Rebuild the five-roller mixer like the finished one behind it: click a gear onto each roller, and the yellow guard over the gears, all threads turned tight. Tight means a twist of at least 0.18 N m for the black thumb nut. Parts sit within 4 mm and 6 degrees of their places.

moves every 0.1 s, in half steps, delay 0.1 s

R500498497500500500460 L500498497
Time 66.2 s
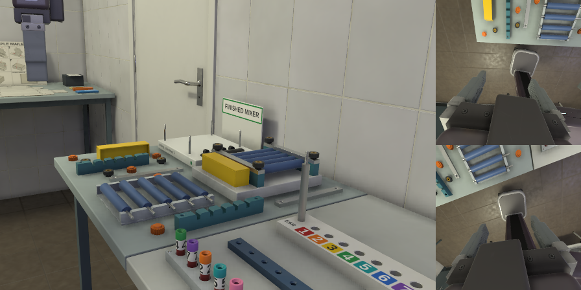C515 R427517414499600500540500408094e409408372 L399504477499600500539500408094e366401439

R504506488500500500460 L500508493
R512516477500500500460 L500524483
R525532456500500500476 L502548467
R536548435 L504572451500498500500
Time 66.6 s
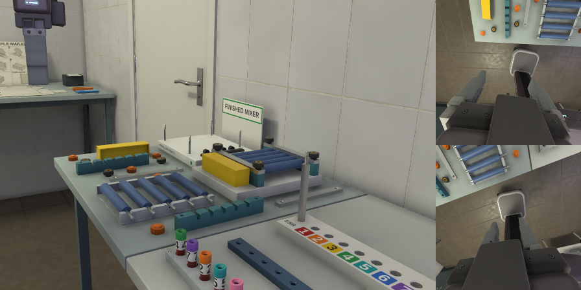C515 R430521409499600500540500408032e411408372 L399510474499600500539500408094e368402440

R545560419 L508590442
R548564411 L512598440501498498460
R549566407500498500500 L518604439501498498460
R551566408 L521604441498498499460
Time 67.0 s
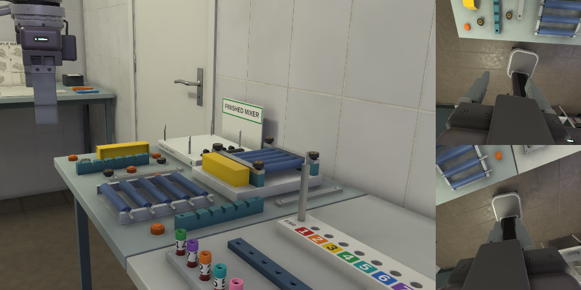C515 R440535391499600501540501408032e422413371 L402531461499600500541501409054e384409448

R551568408 L526606442498498499477
R551568408 L527604443501498498500
R549568407 L523600442501498498500
R547568406 L515600439
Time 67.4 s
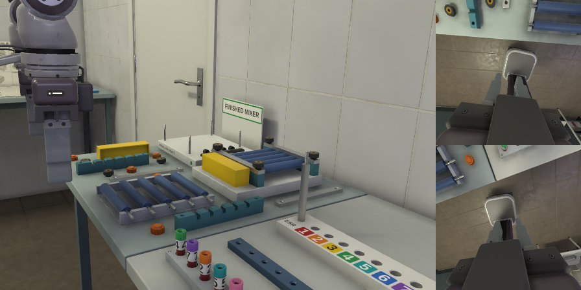C515 R450548374499600500540501409032e436421368 L407552451499600500542501409031e402423450

R545564409500498497500 L496592438500498497500
R545560416 L475578437
R538546436e549546444 L469558447e527568453
R526530455 L473538463
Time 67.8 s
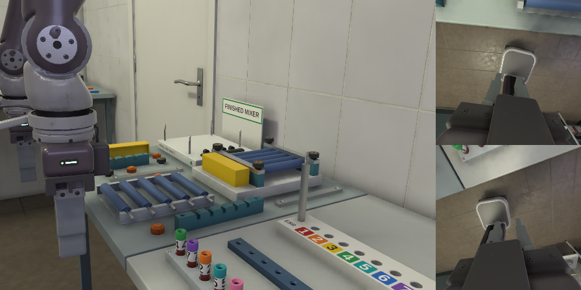C515 R459562356499600500541501409032e453434356 L405571438499600501543501410031e418443441

R516514475 L480520480498498499500
R506504492 L490508493
L497500500498500499500
hold
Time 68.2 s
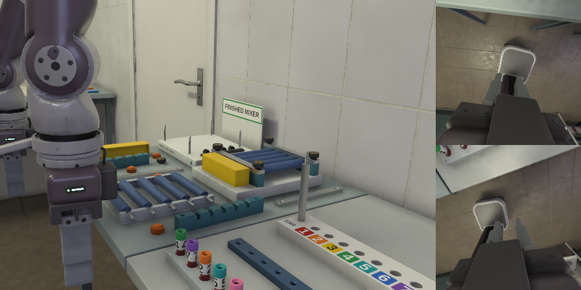C515 R462566351500600500541500409032e457438350 L402575434499600500544500410031e420450435

hold
hold
hold
R496496499
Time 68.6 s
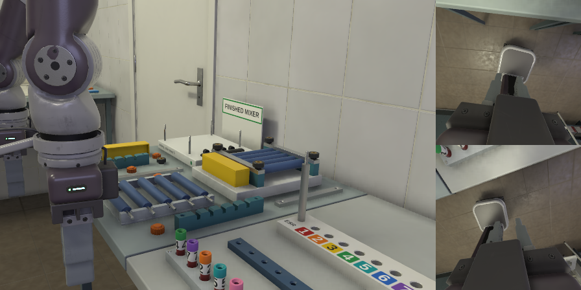C515 R462565351500600500541500409032e457438350 L403574434500600500544500410031e420450436

hold
hold
hold
B502504503
B506516509
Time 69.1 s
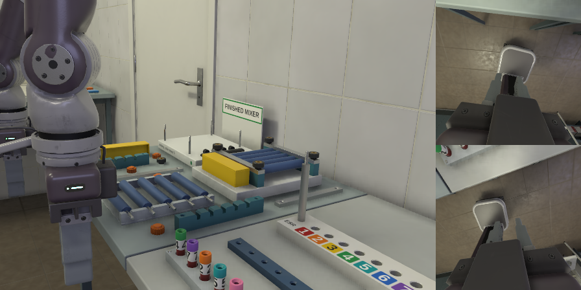C515 R462565351500600500541500409032e457438351 L403574434500600500544500410031e419450437

B511530517
B515542524
L496502512 B517550528
B518552529
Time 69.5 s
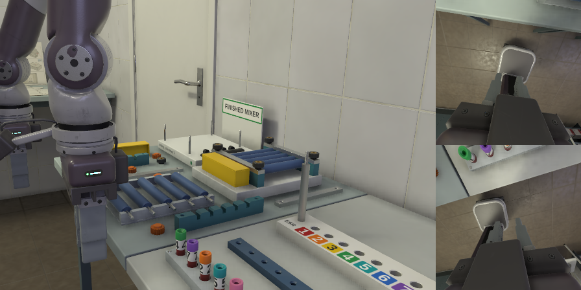C515 R462565371500600500546500411032e457438375 L398574451500600500549500413031e414450459

R498498499 B517547526
B513536521
B508523514
B504509506
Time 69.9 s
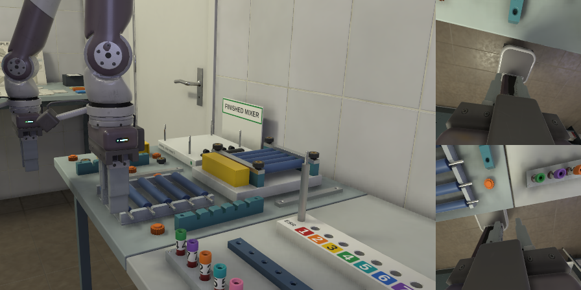C515 R461565400500600499553499415032e456438398 L391575475500600499555499416031e408450478

B509501501
B520499499
B534499499
B545500499
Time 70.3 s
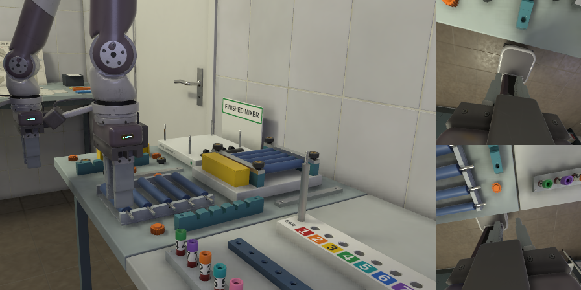C515 R465565401500600501553500415032e463438403 L395574476500600501555500417031e415450482

B552501500
B556501500
B555500500
B550499499
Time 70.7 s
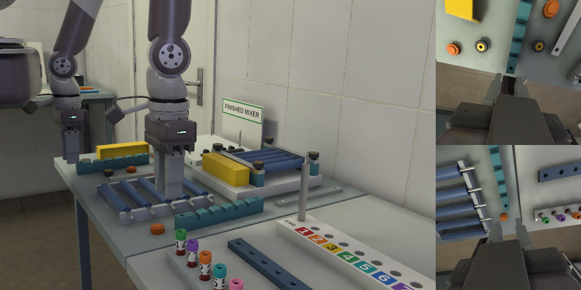C515 R486565416500600500553500415032e483438415 L416575490500600500555500417031e435450495

B542499499
B532500500
B520501500
hold
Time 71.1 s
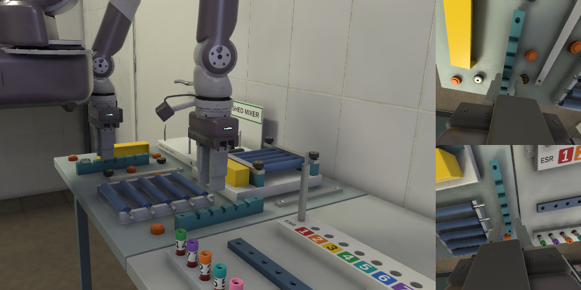C515 R501565424499600500553500415032e495438422 L431575498499600500555500417031e447450502

hold
hold
hold
hold
